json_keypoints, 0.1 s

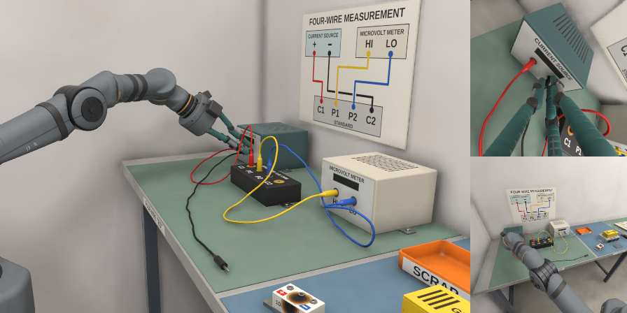R 838 -31 64, 66 -44 -61, 50 -34 79, 14. Base. Camera -175 -633 333, 82 51 -24, 53 -85 0
{"arm": {"points": [758.9, 22.0, 136.7, 829.6, -25.0, 50.3, 846.9, -36.6, 77.4]}, "base": [0.0, 0.0, 0.000]}

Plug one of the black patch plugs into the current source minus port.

{"arm": {"points": [757.5, 24.0, 136.9, 831.3, -25.9, 55.9, 841.4, -32.8, 71.8]}, "base": [0.0, 0.0, 0.001]}
